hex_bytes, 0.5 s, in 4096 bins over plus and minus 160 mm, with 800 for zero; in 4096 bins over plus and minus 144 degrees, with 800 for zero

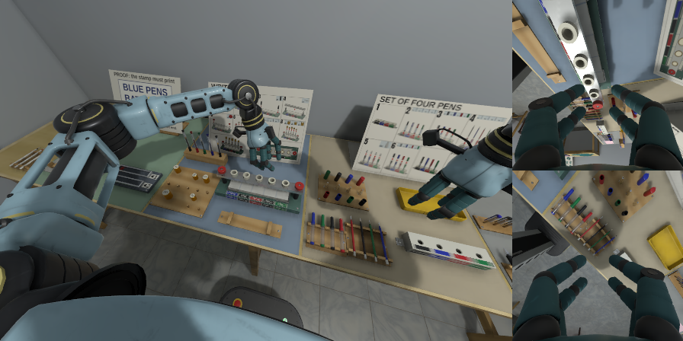R 356 309 176, 0 100 0, 82 0 57, 30, tips 19 -23 131, 19 23 131, -19 24 131, -19 -23 131. L 45 404 376, 36 92 -18, 47 -1 88, 35, tips 19 26 131, 19 -25 131, -19 -25 131, -19 26 131. Base. Head 15 50. Camera 567, 0 77 64, 100 0 0

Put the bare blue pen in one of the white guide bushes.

800800800800800800BAD800800800800800800800800800800800800CF17DF506850894931AE7800800800800800800800800800800800800800800800800800
